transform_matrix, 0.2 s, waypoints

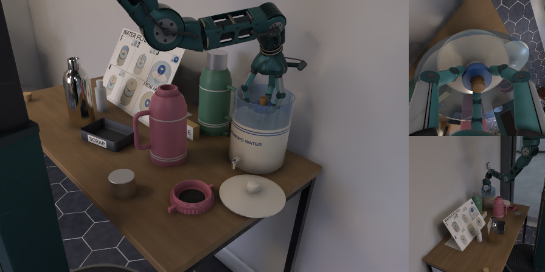R 499 -278 188, -12 -2 -99, -98 -14 12, 52, tips 0 -35 152, 30 17 152, -29 17 152. Base. Camera -331 -646 571, 72 49 -48, 58 -81 4
matrix: 0.140 -0.982 -0.122 0.499 -0.990 -0.139 -0.021 -0.278 0.004 0.124 -0.992 0.188; gripper: 0.052; thumb: 0.000 -0.035 0.152; index: 0.030 0.017 0.152; middle: -0.029 0.017 0.152
base: 0.000 0.000 0.000

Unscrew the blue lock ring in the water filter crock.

matrix: 0.618 -0.781 -0.096 0.498 -0.786 -0.613 -0.071 -0.279 -0.003 0.120 -0.993 0.188; gripper: 0.037; thumb: 0.000 -0.008 0.140; index: -0.002 -0.001 0.135; middle: 0.002 -0.001 0.135
